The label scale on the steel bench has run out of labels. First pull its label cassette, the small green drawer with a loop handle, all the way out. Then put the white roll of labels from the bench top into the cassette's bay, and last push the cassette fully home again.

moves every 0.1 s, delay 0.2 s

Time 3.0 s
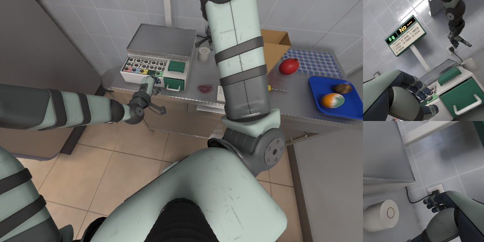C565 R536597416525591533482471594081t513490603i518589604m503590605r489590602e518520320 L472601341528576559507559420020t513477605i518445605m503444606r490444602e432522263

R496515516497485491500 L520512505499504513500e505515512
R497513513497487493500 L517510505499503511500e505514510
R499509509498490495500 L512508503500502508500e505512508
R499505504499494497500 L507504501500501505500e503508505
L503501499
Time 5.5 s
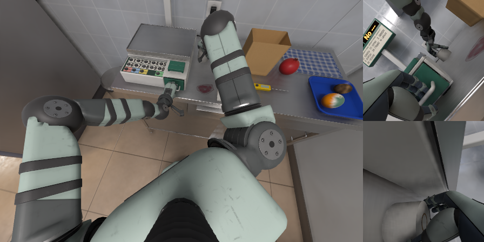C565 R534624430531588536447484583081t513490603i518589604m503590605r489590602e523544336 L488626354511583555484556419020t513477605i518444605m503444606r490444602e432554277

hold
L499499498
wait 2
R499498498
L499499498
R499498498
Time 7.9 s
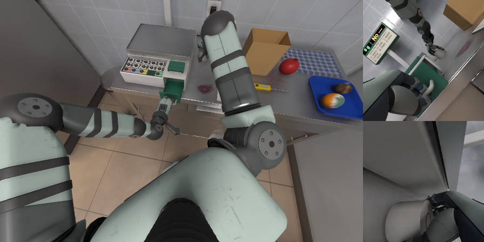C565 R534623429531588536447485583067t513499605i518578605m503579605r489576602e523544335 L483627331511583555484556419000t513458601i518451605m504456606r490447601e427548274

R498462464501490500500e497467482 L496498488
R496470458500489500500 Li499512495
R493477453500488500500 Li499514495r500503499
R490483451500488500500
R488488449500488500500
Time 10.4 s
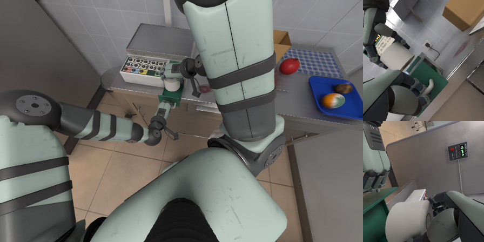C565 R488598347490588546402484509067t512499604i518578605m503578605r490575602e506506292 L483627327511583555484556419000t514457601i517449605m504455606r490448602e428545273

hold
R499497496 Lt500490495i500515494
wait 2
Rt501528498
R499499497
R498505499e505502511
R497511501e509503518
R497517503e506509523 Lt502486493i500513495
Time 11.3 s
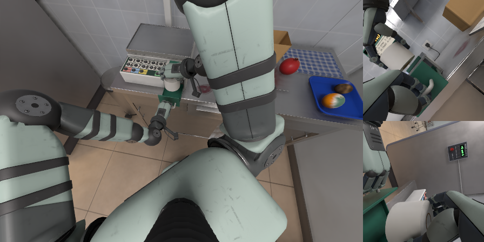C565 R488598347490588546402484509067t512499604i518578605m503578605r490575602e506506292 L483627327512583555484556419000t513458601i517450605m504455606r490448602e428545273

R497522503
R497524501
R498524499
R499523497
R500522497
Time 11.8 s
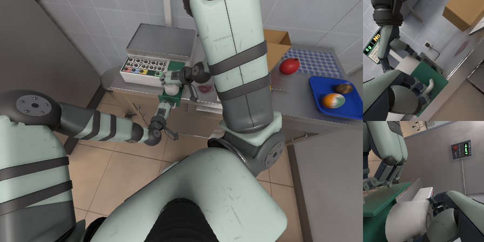C565 R487610350490588546402484508067t512499604i518578605m503578605r490575602e508511304 L483627327512583555484556419000t514457601i517449605m504455606r490448602e428545273

R499517497
R499511497
R499506496
R500503497
R500501497
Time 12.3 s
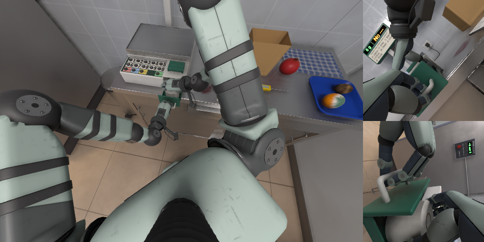C565 R487621350490588546402484508067t512499604i518578605m503578605r490575602e508519314 L483627327512583555484556419000t514457601i517449605m504455606r490448602e428545273

hold
hold
Rt500514501i500492501m501496500r500498500 Lt501493497i500507498m500505498r500501500
R499498497t501500500i500499500m500499500r500499500 L498497495t500501500i500501500m500501500r500501500
Ri500501500m500501500r500501500 Li500499500m500500499r500499500
R500496498t501500500 L498498496m500500499
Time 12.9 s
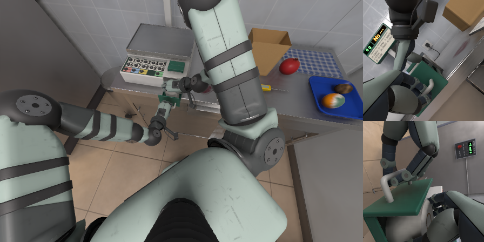C565 R487622350490588546402484508067t512499604i518578605m503579605r489576602e508520315 L483627327512583555484556419000t514457601i518449605m504454606r490448602e429545273

R501487498t499500500i500501500m500502500r500502500 L499498497t500501500m500501499r500499499
R503477497i500501500r500502500 L499498500i500501499m500501499
R507468497t499496500i500505500m500505500r500505500 L501498507t500506500i499497499m500497498r500496499
R513464499t500494499i500508499m500508500r500508500e508476476 L503498516t499513502i499492500m500490499r500492500
R524467504t501494499i500508499m500508500r500510500 L505499525t499516502i500494500m500492499r500494501
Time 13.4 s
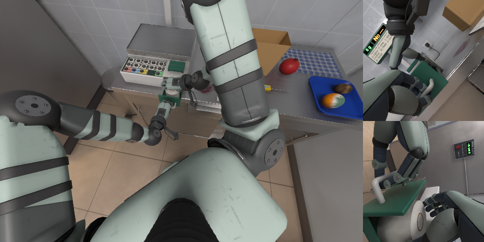C565 R487616350490588546402484508072t512496604i518580605m503580605r489577602e510516312 L483627328511583555484556419000t514459602i518447605m504452606r490446602e428545274

R534473509r500508500 L507499533t499513502i500498500m500495500
R542479513r500505500 L509499538t499507501i500501500m499495501r499495501e501515504
R545483514 L509498536i500502501e506514505
R545485513 L507498530i500503500m499495502r500495501
R543485511501499500500 L506498523m500495502r500495501
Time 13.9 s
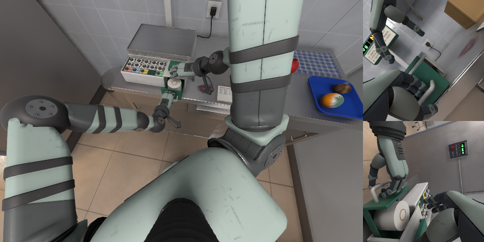C565 R500601354490588547402485509081t512490603i518590604m503589605r489589602e523505306 L485627341511583555484556419019t513476604i517441605m504447604r490442602e428552276

R535487508 L504498517m500495502
R525491506 L503498512r500496500
R512495503 L502498509r500496500
R503498500 L502498507m500496501
L501498506
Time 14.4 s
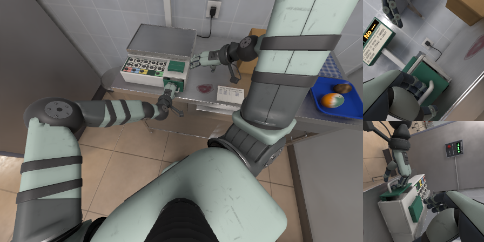C565 R523593360490588547402484508081t512489603i518590604m503589605r489590602e539503306 L487627354511583555484556419020t512477604i517444605m503445605r489439602e431556278

L501498504
L501498503e498505500
L501498502e497506500
L500497498m500495501e495503499
L499494494e491499497
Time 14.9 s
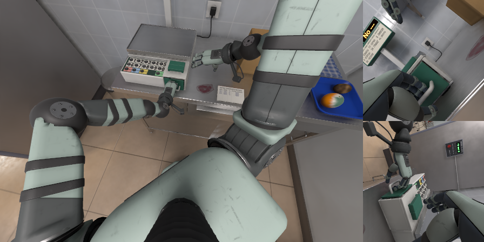C565 R524593360490588547402485508081t512489603i518590604m503589605r489590602e540503306 L488627357511583555484556419020t512477604i517444605m503445605r489440602e432557278

L498485490e488492495
L497476487m500499500r500501500e488486494
L496472482m500503499r500504500e485482491
L495471476r500505500e484479489
L494471472r500505500e486476488
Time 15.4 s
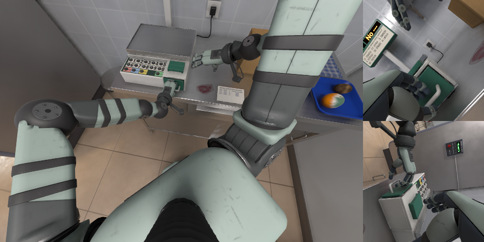C565 R524593360490588547402485508081t512489603i518590604m503589605r489590602e539503305 L487621353511583555484556419022t512477604i517444605m503441606r489436602e427554275

L494472470e486477487
L495477474m500501500r500503500
L496484482
L498491490
hold
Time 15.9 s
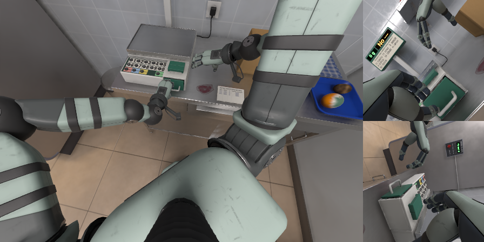C565 R524593360490588547402485508081t512489603i518590604m503589605r489590602e540503306 L485606339511583555484556419021t512477604i517444605m503444605r489443602e419543269

L500500499500500501500
hold
hold
hold
hold
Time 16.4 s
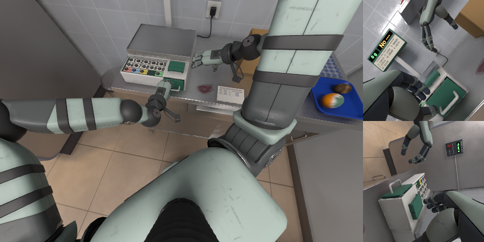C565 R524593360490588547402485508081t512489603i518590604m503589605r489590602e540503306 L484605337511583555484556419021t512477604i517444605m503444605r489444602e418542268

R500499499
R500499500
hold
hold
hold
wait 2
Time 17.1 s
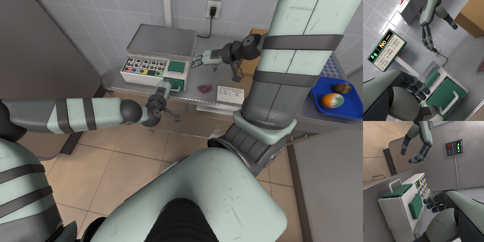C565 R524593361490588547402485508081t512489603i518590604m503589605r489590602e540503306 L484605337511583555484556419021t512477604i517444605m503444605r489444602e418542268

hold
hold
hold
hold
hold
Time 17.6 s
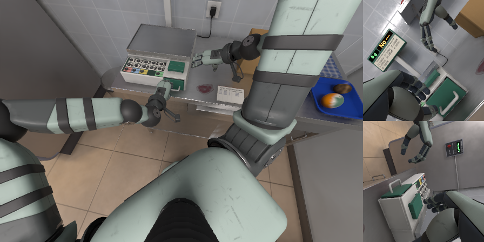C565 R524593361490588547402485508081t512489603i518590604m503589605r489590602e540503306 L484605337511583555484556419021t512477604i517444605m503444605r489444602e418542268

done
